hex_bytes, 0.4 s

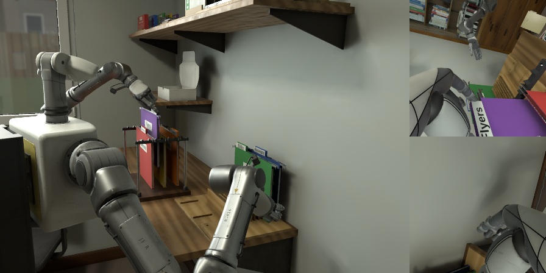R 204 406 1003, 31 18 94, 61 71 -33, 104, tips 9 -10 133, 25 112 135, 7 113 135, -11 113 131. L -226 220 1518, 57 79 24, -45 5 89, 54, tips 11 -3 134, 17 -97 136, 7 -49 67, -11 -46 61. Base. Camera 619, 0 22 98, 100 -2 0

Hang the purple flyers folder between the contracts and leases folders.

800800800800800800000800800800800800800800800800800800800A187EDAB27BE7F982A9ED800800800800800800800800800800800800800800800
